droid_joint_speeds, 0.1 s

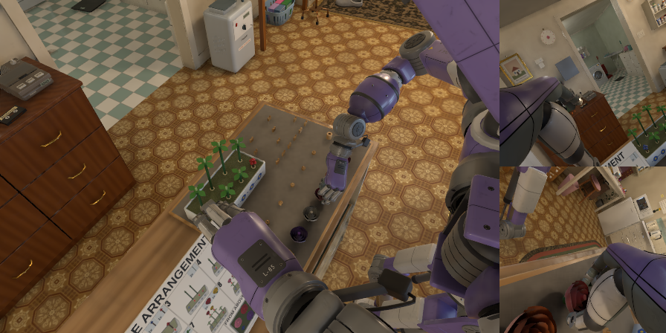R joints 76 56 -98 118 82 -30 -73, 332 -74 46, 36 18 -91, -46 89 0, 28, tips 15 17 124, 15 75 126, 7 44 73, -10 40 65. L joints 104 116 -52 124 125 -52 -6, 343 350 501, 40 -27 -88, -83 29 -47, 96, tips 15 12 123, 21 -106 124, 4 -106 125, -13 -107 122. Torso joints 487. Base. Camera 223 503 909, 33 -52 -78, -88 -46 -7

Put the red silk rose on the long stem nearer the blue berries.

[0.00, 0.00, 0.00, 0.00, 0.00, 0.00, 0.00, 0.75, 0.000, 0.000, 0.000, 0.000, 0.000, 0.000, 0.000, 0.000, 0.000, 0.000, 0.000, 0.000, 0.00, 0.00, 0.00, 0.00, 0.00, 0.00, 0.00, 0.00, 0.000, 0.000, 0.000, 0.000, 0.000, 0.000, 0.000, 0.000, 0.000, 0.000, 0.000, 0.000, 0.000, 0.000, 0.000, 0.00]
